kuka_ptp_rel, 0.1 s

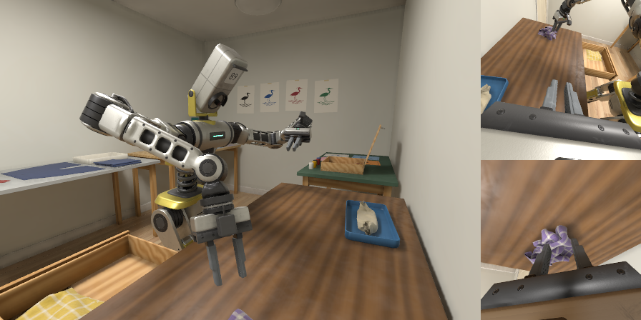R joints -34 110 13 98 -94 52 -118, 453 -494 906, 31 -18 -93, 62 78 5, 40. L joints 65 61 -47 111 128 -70 134, 394 124 1084, -3 -86 -50, -100 3 0, 15. Torso joints 379. Base. Camera 666 -860 1203, -46 87 -17, 89 46 0

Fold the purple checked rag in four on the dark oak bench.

R: PTP_REL {A1 -4.45, A2 1.86, A3 1.66, A4 -2.79, A5 3.09, A6 -1.35, A7 -2.95}
L: PTP_REL {A1 -0.02, A2 -0.03, A3 -0.01, A4 -0.08, A5 0.01, A6 -0.03, A7 -0.05}
